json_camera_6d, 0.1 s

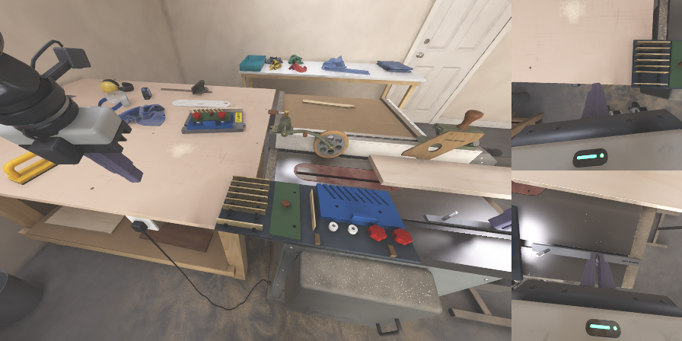R 631 134 437, 1 66 75, 99 11 -11, 7. L -260 10 365, 0 47 88, 100 -1 0, 0. Base. Head 0 44. Camera 1374, 0 -72 -69
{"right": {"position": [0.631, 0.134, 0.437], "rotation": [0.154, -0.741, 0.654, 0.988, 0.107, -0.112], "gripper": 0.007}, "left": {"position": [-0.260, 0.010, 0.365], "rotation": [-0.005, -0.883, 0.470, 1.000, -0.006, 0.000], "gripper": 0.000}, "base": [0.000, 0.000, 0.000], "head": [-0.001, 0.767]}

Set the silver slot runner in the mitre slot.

{"right": {"position": [0.631, 0.144, 0.446], "rotation": [0.153, -0.775, 0.613, 0.988, 0.107, -0.112], "gripper": 0.000}, "left": {"position": [-0.261, 0.010, 0.365], "rotation": [-0.005, -0.883, 0.470, 1.000, -0.006, 0.000], "gripper": 0.000}, "base": [0.000, 0.000, 0.000], "head": [0.001, 0.767]}
